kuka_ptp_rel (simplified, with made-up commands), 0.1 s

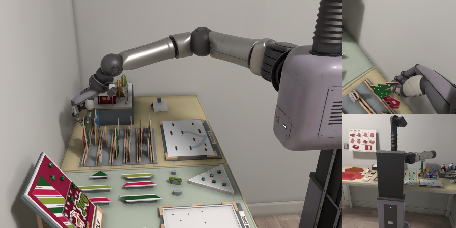R joints 95 58 73 75 -97 -43 21, 624 -313 135, 1 0 -100, 100 4 1, 0, tips 13 34 105, 20 45 106, 5 44 106, -9 36 47. Torso joints 790. Base. Camera 460 661 614, -10 -90 -43, -99 11 1

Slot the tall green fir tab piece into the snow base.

PTP_REL {A1 1.42, A2 3.92, A3 1.02, A4 3.45, A5 0.04, A6 -1.98, A7 -0.99}
